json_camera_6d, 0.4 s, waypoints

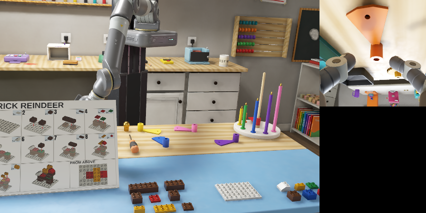R -360 103 1386, -58 76 30, -11 29 -95, 51, tips 0 -39 176, 30 122 159, 0 36 178, -30 122 159. Base. Camera 1311, 5 -96 -29
{"arm": {"position": [-0.360, 0.103, 1.386], "rotation": [0.807, 0.585, 0.081, -0.115, 0.290, -0.950], "gripper": 0.051, "thumb": [0.000, -0.039, 0.176], "index": [0.030, 0.122, 0.159], "middle": [0.000, 0.036, 0.178], "ring": [-0.030, 0.122, 0.159]}, "base": [0.000, 0.000, 0.000]}

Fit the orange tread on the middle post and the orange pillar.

{"arm": {"position": [-0.393, 0.116, 1.382], "rotation": [0.804, 0.591, 0.065, -0.127, 0.278, -0.952], "gripper": 0.052, "thumb": [0.000, -0.039, 0.176], "index": [0.030, 0.125, 0.156], "middle": [0.000, 0.036, 0.178], "ring": [-0.030, 0.125, 0.156]}, "base": [0.000, 0.000, 0.000]}
